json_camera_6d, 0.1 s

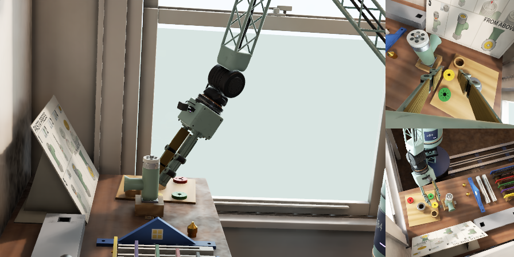R -93 135 1916, -57 82 2, -32 -25 91, 56. Camera 674, 7 -97 -24
{"arm": {"position": [-0.093, 0.135, 1.916], "rotation": [-0.754, -0.515, -0.408, -0.324, -0.249, 0.913], "gripper": 0.056}}

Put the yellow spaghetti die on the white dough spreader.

{"arm": {"position": [-0.094, 0.137, 1.916], "rotation": [-0.757, -0.513, -0.405, -0.321, -0.248, 0.914], "gripper": 0.056}}
